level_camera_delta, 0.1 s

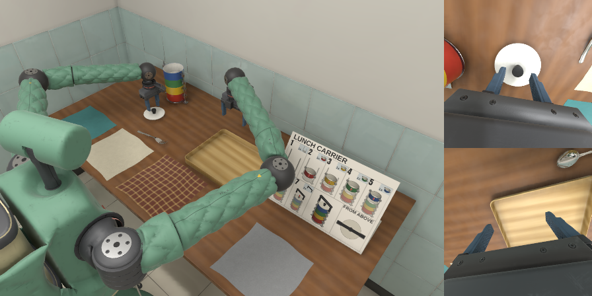R 49 983 1271, 0 100 0, 75 0 -67, 110. L -373 1096 1521, 1 100 -1, -66 0 -75, 50. Base. Camera 1931, 0 68 74, 100 1 0

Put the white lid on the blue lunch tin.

R500500500 L500505500500500500500 B500500500
